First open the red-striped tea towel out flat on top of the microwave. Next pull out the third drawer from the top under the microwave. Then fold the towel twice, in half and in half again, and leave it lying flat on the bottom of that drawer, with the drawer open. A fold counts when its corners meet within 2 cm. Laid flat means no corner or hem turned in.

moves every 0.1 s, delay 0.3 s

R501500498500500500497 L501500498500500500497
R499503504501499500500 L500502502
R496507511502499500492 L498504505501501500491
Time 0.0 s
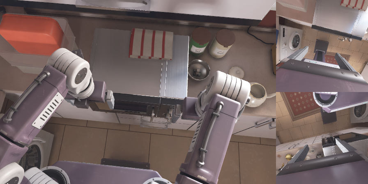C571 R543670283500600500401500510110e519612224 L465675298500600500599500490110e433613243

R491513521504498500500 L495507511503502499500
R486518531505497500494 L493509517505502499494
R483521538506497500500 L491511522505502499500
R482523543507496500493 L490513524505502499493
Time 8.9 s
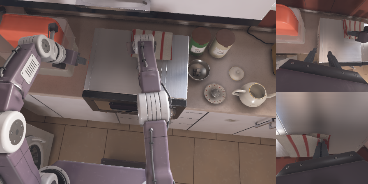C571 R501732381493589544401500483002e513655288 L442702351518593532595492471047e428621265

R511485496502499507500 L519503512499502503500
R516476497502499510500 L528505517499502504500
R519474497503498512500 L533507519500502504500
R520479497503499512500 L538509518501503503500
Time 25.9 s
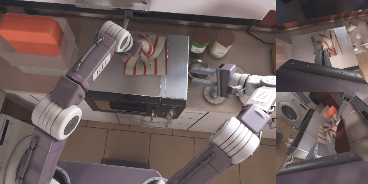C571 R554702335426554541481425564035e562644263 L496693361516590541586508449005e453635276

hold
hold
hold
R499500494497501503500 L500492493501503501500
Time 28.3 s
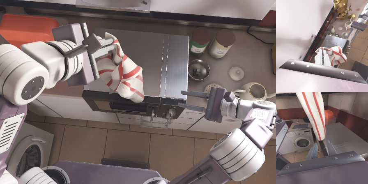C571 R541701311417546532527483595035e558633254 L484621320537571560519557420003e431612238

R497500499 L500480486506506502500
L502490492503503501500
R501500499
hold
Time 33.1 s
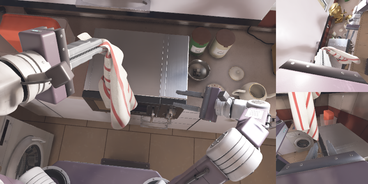C571 R536701311417546532527483595035e556631254 L481602309544561565501573431003e428612235

R487501491500494503500 L501503494501512500500
R484501489499491504506 L500504493501515499500
R481501487499490504500 L500504492502517499500
R480501487499490504500 L500505493502519500500
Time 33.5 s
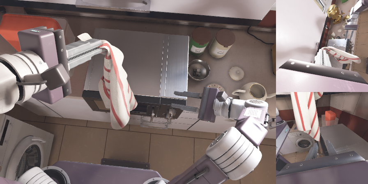C571 R534702310416545530524483595035e555632255 L480602309547561564497573432003e427612234

R480501486498489504500 L501504493501519500500
R481502486498489503504 L501504493501519500500
R481502487499489504500 L501505493501519499500
R480502487499489504500 L501505493501519499500
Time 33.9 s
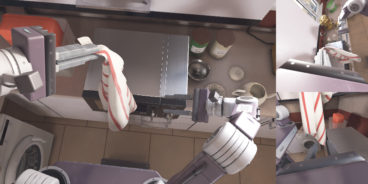C571 R525702305410540515510486598041e554633258 L479604307564559549479575437003e425612231

R480501487498490503500 L501505493501519499500
R480501487498490503504 L500505493501518499500
R482501488498490503500 L500505493501517499500
R484501488498491503500 L500504493501516499500
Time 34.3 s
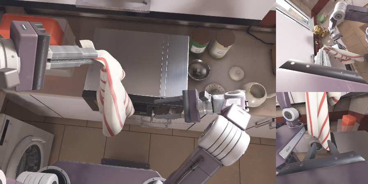C571 R516703300407536499495488599045e552635262 L479606305576558531464576446003e426612236

R489501491498494503500 L501503494501512499500
R493501493499496502500 L502503495501508500500
R497500495 L502502496500504500500
hold
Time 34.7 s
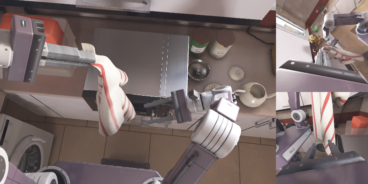C571 R509703296406532487483491598049e549636266 L478608303581556514454577456003e425613246

hold
hold
hold
hold
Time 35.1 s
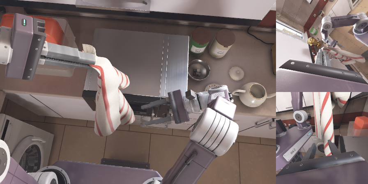C571 R506703295406530483480491597049e548637267 L478608302583556508452578460003e425614249

R502500499 L503501498
L504501498
hold
R501501499
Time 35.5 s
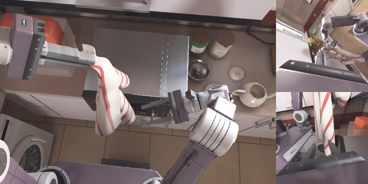C571 R506703295406531483480491598049e548637268 L478608302583556508452578460003e425614249

hold
R501500498
hold
hold
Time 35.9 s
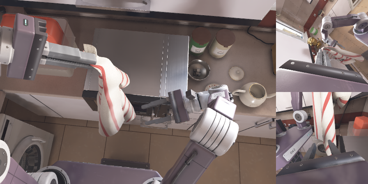C571 R507703295406531483480491598049e548637268 L478608303583556508452578460003e425614249

hold
hold
hold
hold
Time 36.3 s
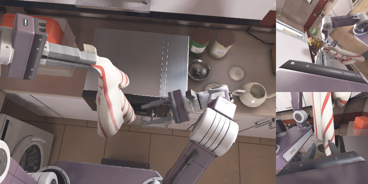C571 R506703295406531483480491598049e548637268 L478608302583556508452578460003e425614249

hold
hold
hold
hold
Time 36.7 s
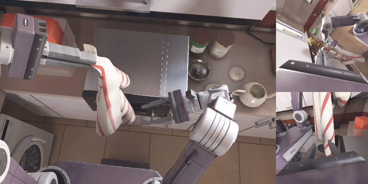C571 R506703295406531483480491598049e548637268 L478608303583556508452578460003e425614249

hold
hold
hold
hold
